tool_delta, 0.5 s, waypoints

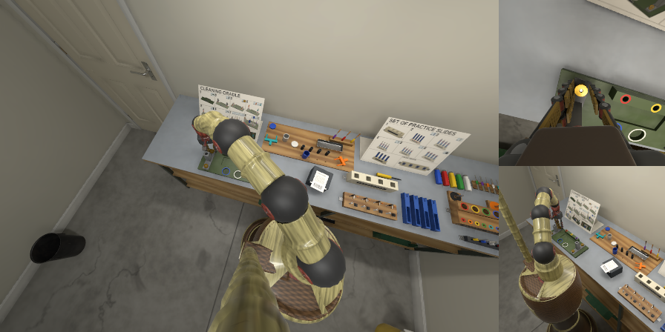R -241 964 515, 0 100 -1, 100 0 8, 32. Base. Camera 1015, 0 92 39, 100 0 0

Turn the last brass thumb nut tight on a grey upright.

R500499499500500474484 B500500500
